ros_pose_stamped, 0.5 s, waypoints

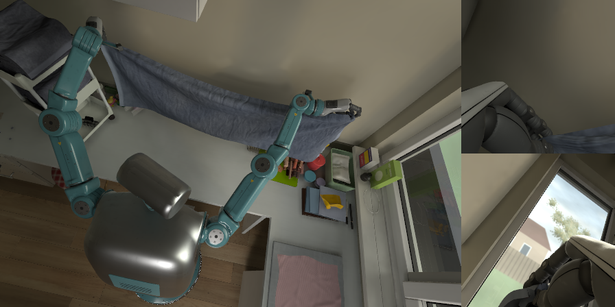R 642 -656 1270, 12 -86 -49, -13 -50 85, 0, tips 5 43 122, 22 48 125, 5 62 124. L 702 373 1275, 42 22 -88, -78 -41 -47, 1, tips 12 -32 124, 21 -47 125, 3 -48 126. Camera -25 -189 1928, 48 -4 -88, 19 -97 15
right_pose: {position: {x: 0.6424, y: -0.6563, z: 1.2697}, orientation: {x: 0.863, y: -0.028, z: 0.086, w: 0.497}}
right_gripper: {position: 0.0000}
right_thumb: {thumb_x: 0.0052, thumb_y: 0.0425, thumb_z: 0.1220}
right_index: {index_x: 0.0221, index_y: 0.0480, index_z: 0.1249}
right_middle: {middle_x: 0.0049, middle_y: 0.0625, middle_z: 0.1243}
left_pose: {position: {x: 0.7015, y: 0.3733, z: 1.2749}, orientation: {x: -0.831, y: 0.500, z: -0.128, w: 0.206}}
left_gripper: {position: 0.0010}
left_thumb: {thumb_x: 0.0122, thumb_y: -0.0316, thumb_z: 0.1244}
left_index: {index_x: 0.0212, index_y: -0.0473, index_z: 0.1247}
left_middle: {middle_x: 0.0029, middle_y: -0.0479, middle_z: 0.1262}

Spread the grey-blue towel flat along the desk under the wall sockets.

right_pose: {position: {x: 0.6422, y: -0.6566, z: 1.2700}, orientation: {x: 0.863, y: -0.027, z: 0.086, w: 0.497}}
right_gripper: {position: 0.0002}
right_thumb: {thumb_x: 0.0180, thumb_y: 0.0671, thumb_z: 0.1112}
right_index: {index_x: 0.0180, index_y: 0.0289, index_z: 0.1151}
right_middle: {middle_x: 0.0046, middle_y: 0.0587, middle_z: 0.1219}
left_pose: {position: {x: 0.7013, y: 0.3735, z: 1.2753}, orientation: {x: -0.831, y: 0.500, z: -0.128, w: 0.207}}
left_gripper: {position: 0.0000}
left_thumb: {thumb_x: 0.0180, thumb_y: -0.0628, thumb_z: 0.1123}
left_index: {index_x: 0.0185, index_y: -0.0286, index_z: 0.1151}
left_middle: {middle_x: 0.0048, middle_y: -0.0374, middle_z: 0.1198}
